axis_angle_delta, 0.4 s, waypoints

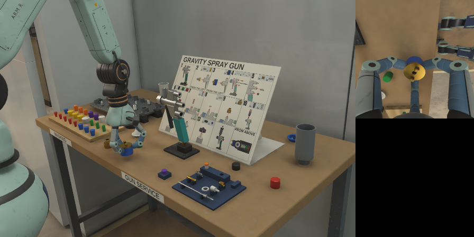R 338 1 813, 0 -5 -100, -83 55 -2, 36, tips 0 -26 132, 22 13 132, -22 13 132. Base. Camera -170 -836 1268, 62 70 -35, 73 -68 -7

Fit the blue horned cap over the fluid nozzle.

position: 3.9 1.2 4.8; rotation: -0.81 -0.12 -0.58 24.8; gripper: 2.1; thumb: 0.0 0.8 -0.4; index: -1.1 -0.6 -0.6; middle: 1.1 -0.6 -0.6
base: 0.0 0.0 0.0
